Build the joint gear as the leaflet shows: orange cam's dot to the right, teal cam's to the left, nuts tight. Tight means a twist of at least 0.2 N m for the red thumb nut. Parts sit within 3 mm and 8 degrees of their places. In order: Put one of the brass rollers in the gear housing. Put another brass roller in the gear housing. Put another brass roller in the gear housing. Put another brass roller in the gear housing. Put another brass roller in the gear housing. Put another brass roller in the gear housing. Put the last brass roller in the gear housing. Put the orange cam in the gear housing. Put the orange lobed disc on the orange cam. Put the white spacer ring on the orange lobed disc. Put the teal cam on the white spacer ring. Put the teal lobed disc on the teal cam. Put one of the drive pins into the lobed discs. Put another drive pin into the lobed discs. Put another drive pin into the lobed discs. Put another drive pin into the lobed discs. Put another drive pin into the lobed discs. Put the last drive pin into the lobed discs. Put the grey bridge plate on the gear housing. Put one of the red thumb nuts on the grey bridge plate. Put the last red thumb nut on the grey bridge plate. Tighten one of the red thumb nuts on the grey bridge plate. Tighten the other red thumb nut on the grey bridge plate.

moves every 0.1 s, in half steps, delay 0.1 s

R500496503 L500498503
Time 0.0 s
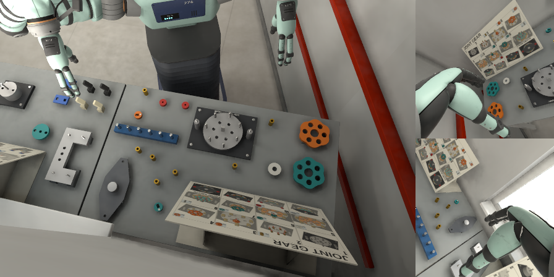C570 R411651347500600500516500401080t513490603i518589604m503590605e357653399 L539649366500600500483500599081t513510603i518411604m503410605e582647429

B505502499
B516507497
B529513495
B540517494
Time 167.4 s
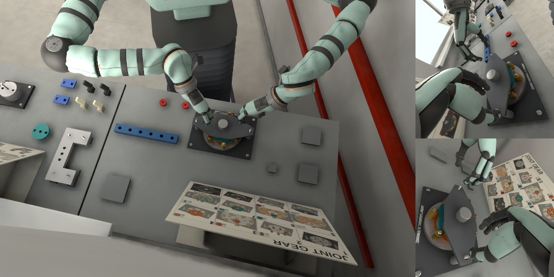C570 R487701345501600499559499419036t513515604i520564606m505563606e399646363 L525701342500600500597500524038t513486604i520435606m506435605e595646400

R422488519502466501500 L412520544499490502500t499500500i500501500m500501500
R428492518502466501500 L412520544499490502500t500496500i500502500m500503500
R438498516500470500500 L412520544500490500500t500501500i500499500m500501500
R458506510500476500500 L412522544502490501500t500501500
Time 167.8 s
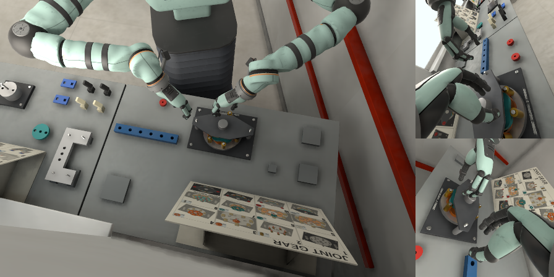C570 R470699348500600500577500436036t513515604i520564606m505563605e379643373 L505706351500600500595500532034t513484604i520438605m505436605e589647394

R478508505502484501500 L413524543500490503500
R492504504 L416528542500488500500
R499500502 L420530540500488500500
L430534538499490502500
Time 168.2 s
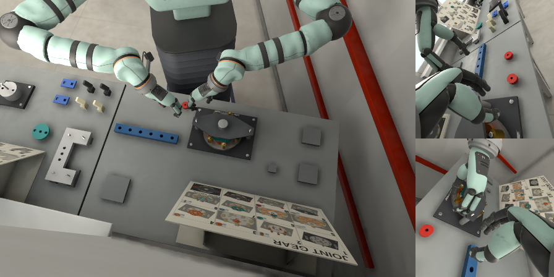C570 R464701350500600500584500446036t513515604i520564606m505563605e373642378 L485712360500600501592499540035t513484604i520437605m505437605e576652386

L442536533499490502500
L465530520
L485522509500496500500
L496512505
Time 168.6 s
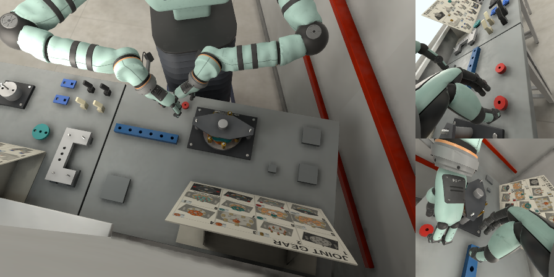C570 R463701349500600500584500446036t513515604i520564606m505563606e373642377 L473720366500600501589500546035t513484604i520437605m505437605e566661383

hold
hold
hold
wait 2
R503496503 L504498501
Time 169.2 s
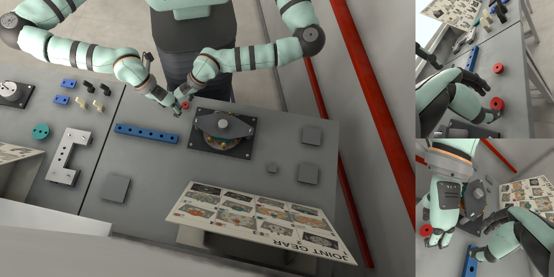C570 R463701349500600500584500446036t513515604i520564606m505563606e373642377 L472722367500600501588500547035t513484604i520437605m505437605e565663383

R506496502 L506498502
hold
hold
R500498503
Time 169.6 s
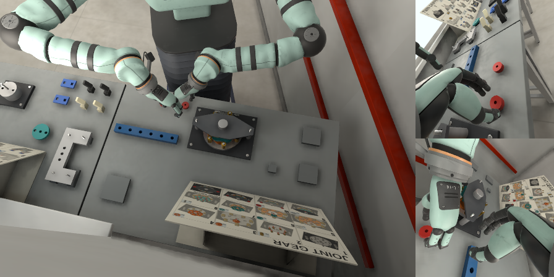C570 R464701349500600500584500446036t513515604i520564606m505563606e374642377 L473722367500600501588500547035t513484604i520437605m505437605e565663383

hold
L500504503
L500514503
L500518503497500500500
L502516501
L503508503
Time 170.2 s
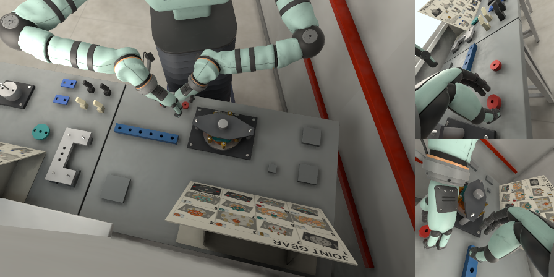C570 R464701349500600500584500446036t513515604i520564606m505563606e374642377 L472725367500600500589500547035t513484604i520437605m505437605e565666384

L502504504t500498500i500502500m500502500
Lt500496500i500504500m500504500
L500500500t500496500i500504500m500504500
L500498500t500496500i500504500m500504500
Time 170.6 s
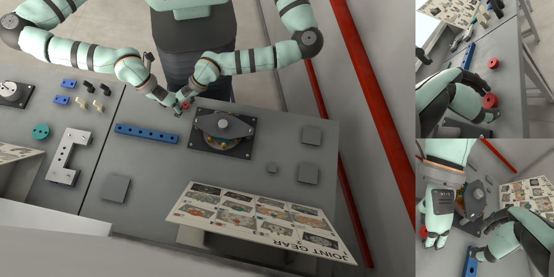C570 R464701349500600500584500446036t513515604i520564606m505563606e374642377 L473727367500600500589500547032t513483604i520439605m505439605e565667384

Lt500496500i500504500m500504500
Li500504500m500504500
Lt500496500i500504500m500504500
Lt500501500i500499500m500505500
Lt500497499i500501499m500501499
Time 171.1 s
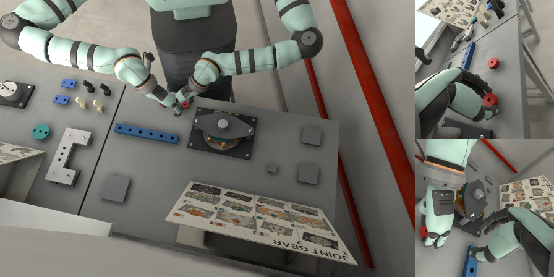C570 R464701349500600500584500446036t513515604i520564606m505563605e374642377 L472727367500600500588500547023t513479605i520444605m505444605e565667384

Lt501491498i499504499m500502499
L503490503t501489497
L503480503500498500500t500492498
L511464496500490500500t500492498m500504498
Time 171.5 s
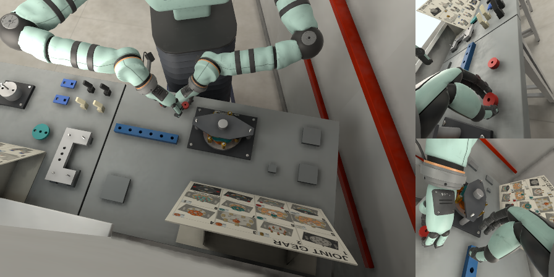C570 R464701349500600500584500446036t513515604i520564606m505563605e374642377 L473726367500600500588500547021t513478604i520444605m505444605e565667384

L525452489500482500500
L546446476500474500500
L568444465500468500500i500505499
L581446458500466500500t501490498i499506499m500505499
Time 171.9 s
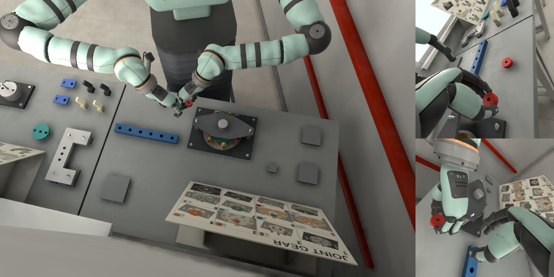C570 R464701349500600500584500446036t513515604i520564606m505563605e374642377 L478717363500600500582500558021t513477604i520444605m505444605e570661385

L587452455500468500500t501489497i499506498m500505498
L588458453500468500500t501488497i499506498
L589462452500468500500
L590466450501468498500
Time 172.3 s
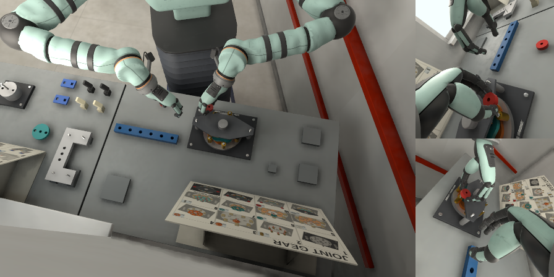C570 R464701349500600500584500446036t513515604i520564606m505563606e374642377 L497707353499600500564501577020t513477604i520445605m506445605e583652391

L590470450501466498500
L588478453498464499500
L582488456498464499500e522482521
L565508465498468499500
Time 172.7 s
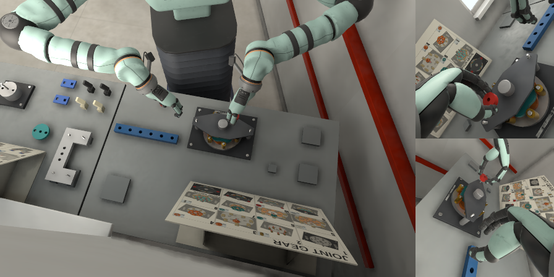C570 R464701349500600500584500446036t513515604i520564606m505563606e374642377 L515701343500600500545500589020t513477604i520445605m506445604e592645398

L543524476498472499500
L523526488500482500500
L507518498500492500500
L500510503
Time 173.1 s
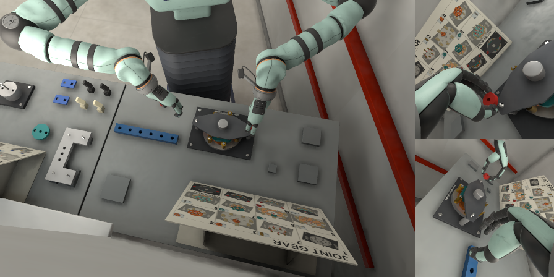C570 R464701349500600500584500446036t513515604i520564606m505563605e374642377 L528705336499600500523500597020t513477604i520445605m506445604e594646400

hold
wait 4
L499496502
hold
hold
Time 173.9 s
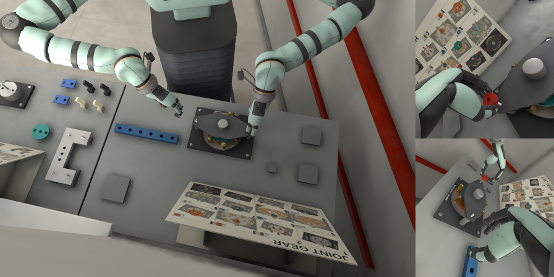C570 R464701349500600500584500446036t513515604i520564606m505563606e374642377 L528707336500600500522500598020t513477604i520445605m506445604e594647399

L500502503499498504500
L501508506499498507500
L502508504501500506500
L500506503
L499506502
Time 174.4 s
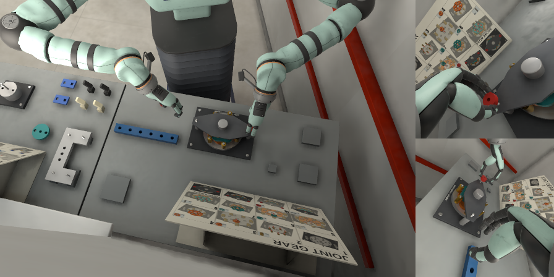C570 R464701350500600500584500446036t513515604i520564606m505563606e374642377 L528708336496600500521501598020t513477604i520445605m506445604e595649400

L499504502
hold
L500498503
hold
hold
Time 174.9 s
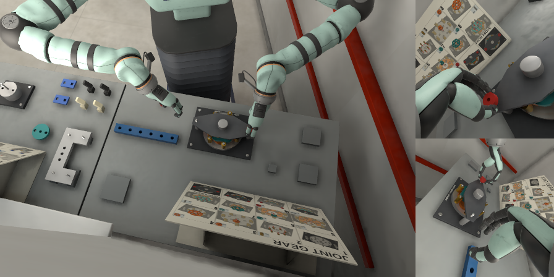C570 R464701349500600500584500446036t513515604i520564606m505563606e374642377 L528710336496600500521501598020t513477604i520445605m506445604e595650400

L500500503
L500504503
hold
Lt500491498i499505499m500504499
Lt500497500i500502500m500501500
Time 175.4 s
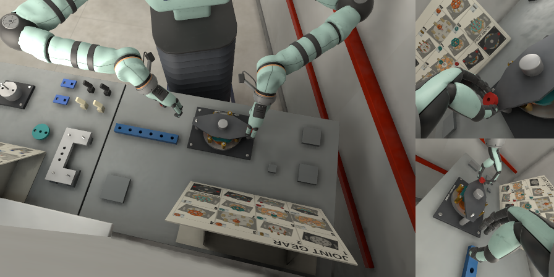C570 R464701350500600500584500446036t513515604i520564606m505563606e374642377 L528711336496600500521501598022t513478604i520444605m506444605e595651401

L499498502t500501500i500499500m500499500
Lt500501500i500499500
Lt500502500i500498500m500498500
L500498503t500502500i500498500m500498500
Lt500505500i500495500m500495500
Lm500495500
Li500496500
R499496504500498500500
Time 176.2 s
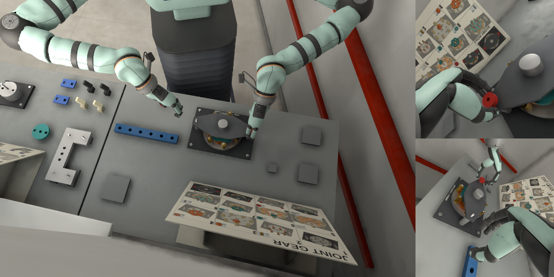C570 R464701349500600500584500446036t513515604i520564606m505563605e374642377 L528711336496600500521501598032t512483604i520439605m506439605e595651400

R496494507500496500500
R492496516500496500500
R482512532500492500500
R473532548500488500500
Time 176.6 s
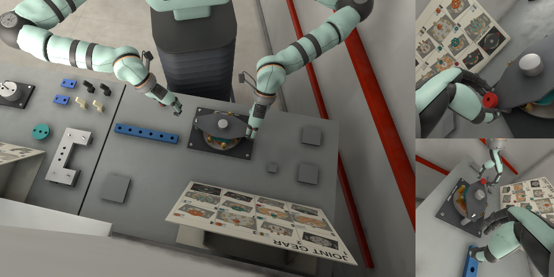C570 R463701351500600500585500448036t513515604i520564606m505563605e372642378 L528711336496600500521501598035t512484604i520437605m506437605e595651400

R466550560501488498500
R462560565500488500500
R465564559500488500500
R473558548500488500500
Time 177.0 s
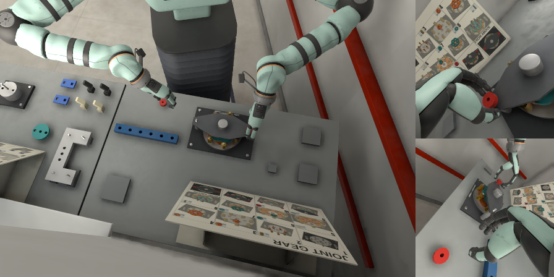C570 R456711363500600500590500456036t513515604i520564606m505563605e365647385 L528711336496600500521501598035t512484604i520437605m506437605e595651401

R483542530500492500500
R493526515500496500500e500510503
R499512507
hold
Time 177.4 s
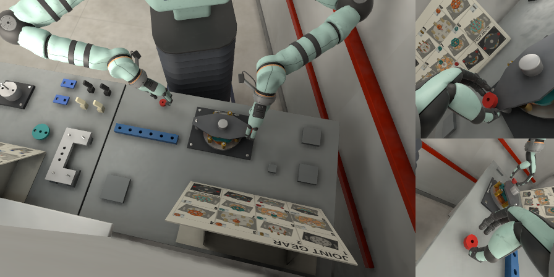C570 R452722370501600500592499462036t513515604i520564606m505563605e362652389 L528711336496600500521501598035t512484604i520437605m506437605e595651400

hold
hold
R499498502
R499500502
R500506503
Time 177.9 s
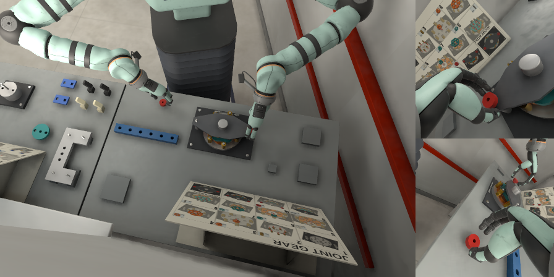C570 R452722370500600500592500462036t513515604i520564606m505563605e362652389 L528711336496600500521501598035t512484604i520437605m506437605e595651400

R502514501
R502516501
R500514503500498500500
R500510503
